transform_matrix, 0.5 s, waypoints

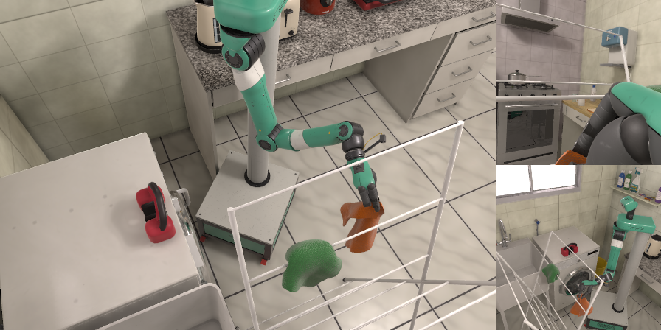R 341 577 1137, 38 57 -73, 88 2 48, 0, tips 26 38 153, 26 60 154, 9 56 79. Camera 1067 404 2288, -52 -20 -83, -37 93 0
matrix: -0.286 0.878 0.384 0.341 0.822 0.018 0.570 0.577 0.493 0.479 -0.726 1.137; gripper: 0.000; thumb: 0.026 0.038 0.153; index: 0.026 0.060 0.154; middle: 0.009 0.056 0.079

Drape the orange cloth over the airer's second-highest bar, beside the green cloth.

matrix: -0.535 0.759 0.372 0.328 0.815 0.346 0.464 0.563 0.224 0.552 -0.804 1.144; thumb: 0.025 0.072 0.140; index: 0.032 0.030 0.138
